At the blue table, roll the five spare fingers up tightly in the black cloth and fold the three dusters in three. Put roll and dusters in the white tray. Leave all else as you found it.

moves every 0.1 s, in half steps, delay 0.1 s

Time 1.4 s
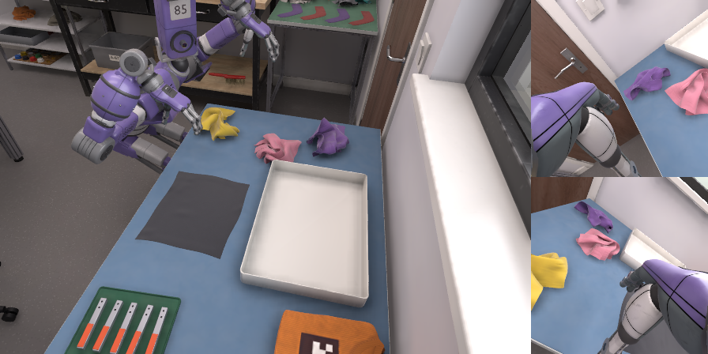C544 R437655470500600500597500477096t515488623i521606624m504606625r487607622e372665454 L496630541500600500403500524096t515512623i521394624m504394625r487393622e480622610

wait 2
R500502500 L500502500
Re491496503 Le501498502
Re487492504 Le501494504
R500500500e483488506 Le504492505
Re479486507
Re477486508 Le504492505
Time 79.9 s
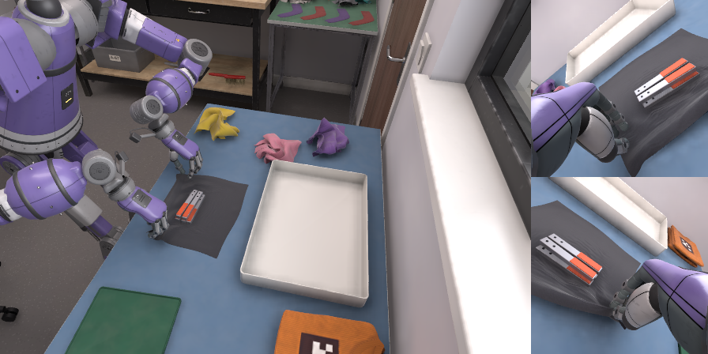C544 R431681389491600502597509477000t515547622i523555626m505554625r487548622e345633357 L442681442497600501403497524013t514467623i522439627m504440625r488440622e443624520

L491504497498500494500t501501501i499499499m500499500r500498500
L491506497498500494500t501505500i500495499m500494499r500494500
L491510497498500494500t501501500i500499500m500499500r500499500
L493510498t500506500i500494500m500493500r500494500
L495506497501498497500t500505501r500495500
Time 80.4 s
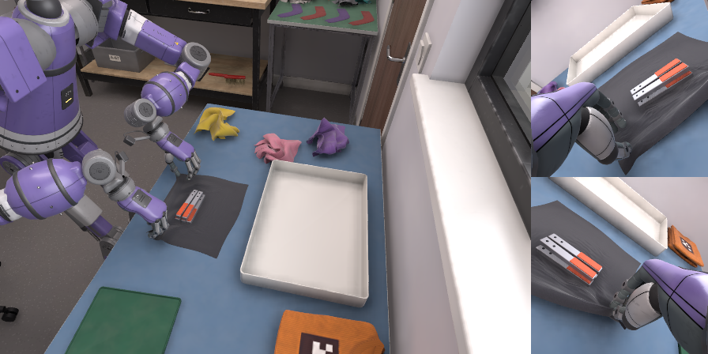C544 R431681389491600502597509477000t515547622i523555626m505554625r487548622e345633357 L440682441502600499403502524023t515472624i522434626m504435625r488434622e442627518

L497504499501500497500i499496499r500495500
L498502501499500498500
hold
L500500500
hold
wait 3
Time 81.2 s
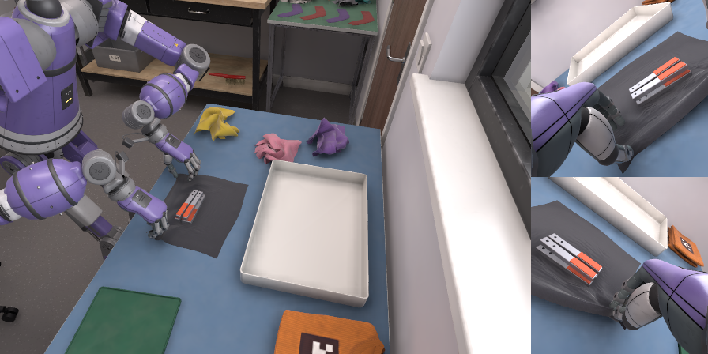C544 R431681389491600502597509477000t515547622i523555626m505554625r487548622e345633357 L439683441504600499403504524033t515477625i521429625m504429625r488429622e442628517

L500502500
L500504500
L500508500
L500510500
L500512500
L500510500
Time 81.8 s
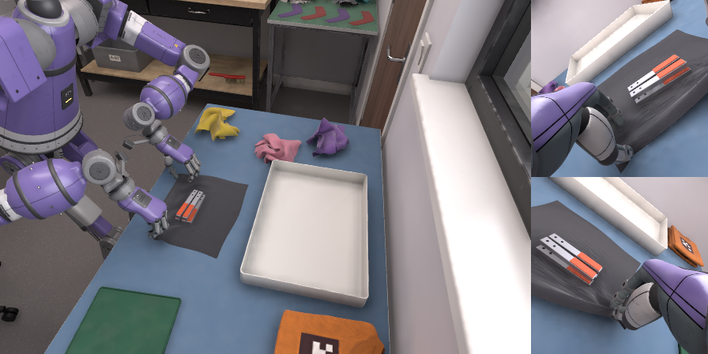C544 R431681389491600502597509477000t515547622i523555626m505554625r487548622e345633357 L439685441504600499403504524033t515477625i521429625m504429625r488429622e441628517

L500508500
hold
L500502500
hold
hold
L500502500
L500504500
L500506500
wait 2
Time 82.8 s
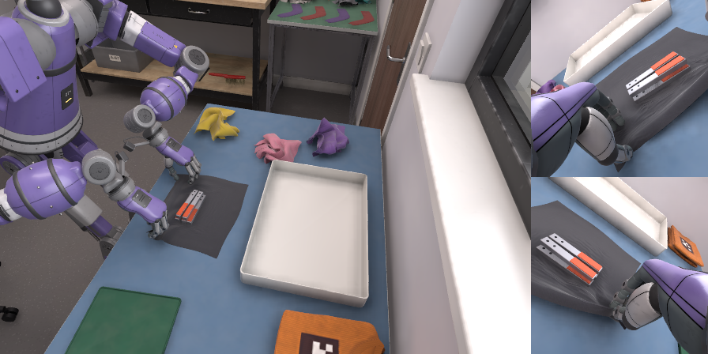C544 R431681389491600502597509477000t515547622i523555626m505554625r487548622e345633357 L439686441503600499403503524033t514477624i521429625m504429625r488429622e441629517

L500506500500500500500
Lt501498500i500502500m500501500r500502500
L503504501t501493499r500506500
L504504501t502488498i500504499m500503499
L506504500t502483496i500506499m500504499
L508504499t502488497i500503499m500503499
L508502499t500503501i500499501m500502501
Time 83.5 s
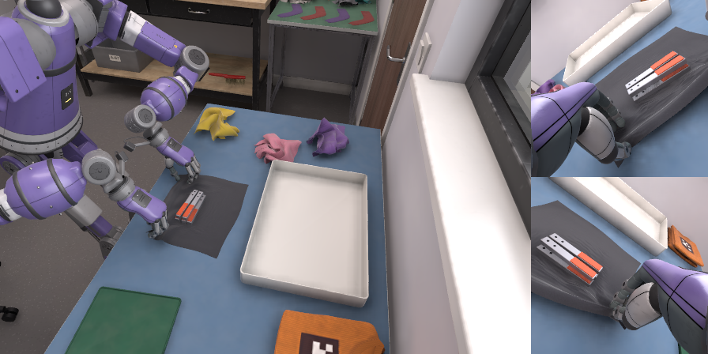C544 R431681389491600502597509477000t515547622i523555626m505554625r487548622e345633357 L440687441503600499403503524021t515469623i521434624m504432625r488434622e441629518

L506502498t499506503i500501501m500503501r500502500
L504504499
L502504499t499501501i500503500m500503500r500503500
L504506499t500499500i500501500m500501500r500505500
L504506501t501494498i500503499m500502499
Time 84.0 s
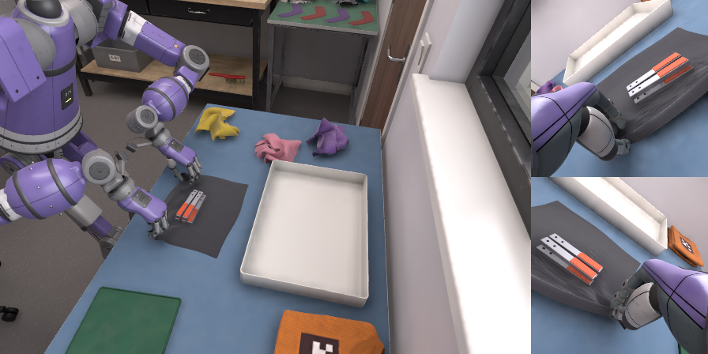C544 R431681389491600502597509477000t515547622i523555626m505554625r487548622e345633357 L441687440503600499403503524016t515468624i521436625m504437625r488437622e441629518

L504506501t501488496i500506498m500503498r500503500
L506504500t501487496i500506498m500504499
L506502498
L504502499r500501500
L504504499i500501500m500501500
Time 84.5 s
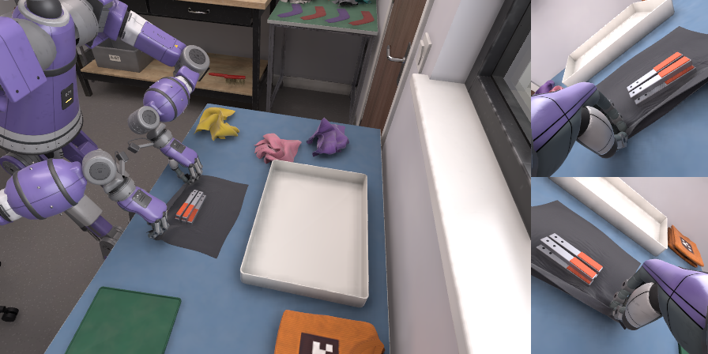C544 R431681389491600502597509477000t515547622i523555626m505554625r487548622e345633357 L442687440503600499403503524000t516457621i521443623m504441624r488441622e441629518

L504504499i500501500r500501500
L502504499t500497499i500501500r500501500
Lt500496499r500501500
Li500501500m500500501r500501500
Lr500501500
L502506499m500501500r500501500
Lt500495499i500501500
Li500501500r500501500
L500504500
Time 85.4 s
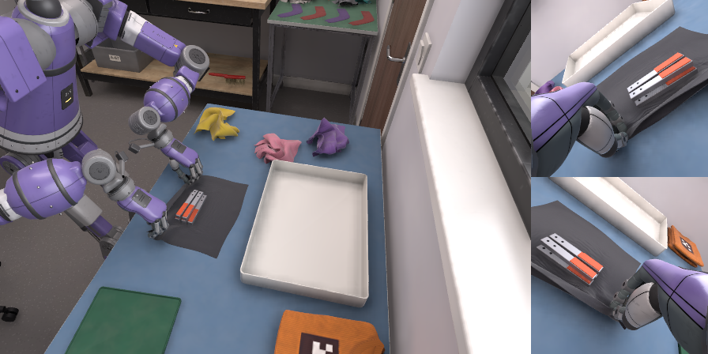C544 R431681389491600502597509477000t515547622i523555626m505554625r487548622e345633357 L443687440503600499403504524000t516457622i520445623m504443624r488444622e441629518

Li500502500m500502500r500501500
Lt500495498
Lt500494498r500501500
Li500502500r500501500
Lr500501500
Li500503499m500502500
Lt500493498m500503500r500501500
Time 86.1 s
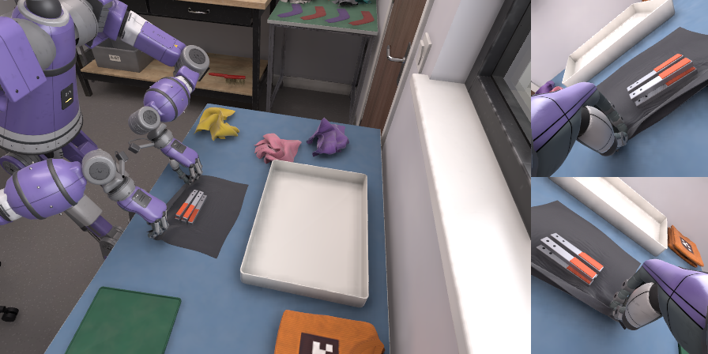C544 R431681389491600502597509477000t515547622i523555626m505554625r487548622e345633357 L443687440504600499403504524000t516457622i520446624m504443624r488446622e441629518

hold
L501506502
Li500503499m501503499r500501500
Lt500492497
Rt504524487i496479491m500490495 L501506502501500502500
Rt503519491i497482493m500492496 L501504502
R502500499501500502500t502516493i496484494 L502500499501500504500
R504498499t502514494i495487494m500493497r500499500 L502494499503500508500
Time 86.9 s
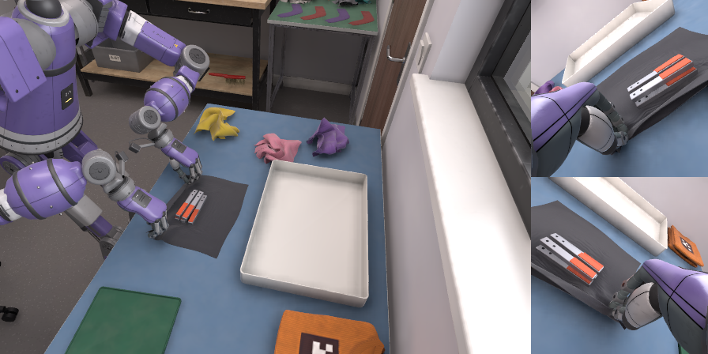C544 R431681389491600502597509477000t515546622i525554626m504554625r487548622e345633357 L443687440503600499403503524000t516457622i521447623m504444624r488447622e441629518

R504496499501500504500t502512495i496487495m500494497 L504488499503500509500t500493497
R504496499501500504500t503511496i499487495 L506484500501500510500m500503499r500501500
R506494498502500506500t503510496i499488495 L508484497502500512500
R506494498502500506500 L509486497502500512500t500507503i500497502m499498502r500501500
R506496498501500504500t502509496m501494497 L508492497503500508500t500503503i500500502m500502502r500505500
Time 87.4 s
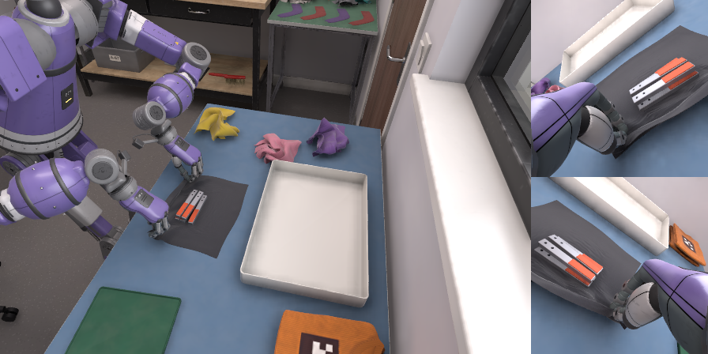C544 R432680389488599503596512477000t514546622i522554626m504554626r487547622e347633357 L444684440494600501403494524000t515455622i521445624m504447624r488448622e442626518

Li500502501m500503501r500505500
Rt502508497 Lt500497501i500506500m500506500
Ri498489496 Lt500497499i500503499m500502499r500498500
L500498500500502500500t501492497i500506498m500503499
Rm500495498 L498496501500506500500t501492497m500502499r500497500
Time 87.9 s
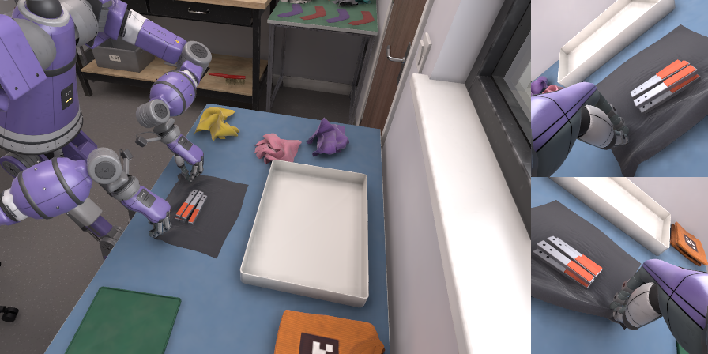C544 R432679389486599504596514477000t514546622i522554626m504554626r487547622e349633357 L445683440491600502403491524000t515458625i521447626m504450626r488452622e443625518

L497494503499512498500t501496499i500502499m500500499r500497500
L497492503499518498500t500501500i500500499m500498500r500497500
L497490503499522498500t500508500i500493500m500491500r500492500
L495490504499524498500t500504500i500499500m500497500r500497500
L493490504499524496500t500507500i500494500m500493500r500493500
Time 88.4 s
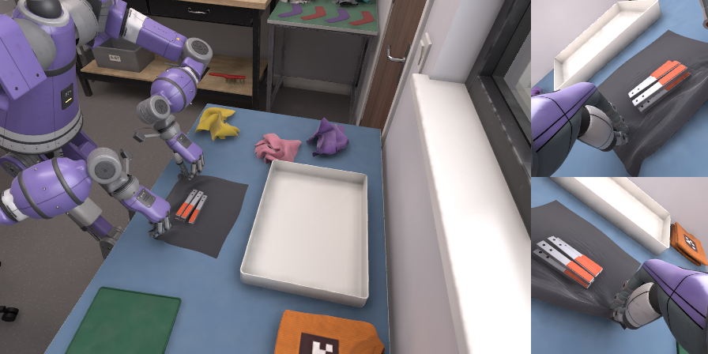C544 R432679389486599504596514477000t514546622i522555626m503554626r487547622e349633357 L444681440493600503407492536000t515459624i521446625m504447625r488446622e444623521

L494492502497526497500t500503500i500498500m500498500r500497500
L494494502497526499500t500508500i500492500m500492500r500492500e505482522
L494498502499526498500t500503500i500498500m500498500r500498500
L494500502499526498500t500507500i500494500m500493500r500494500
L494500502497524499500t500502500i500498500m500498500r500498500
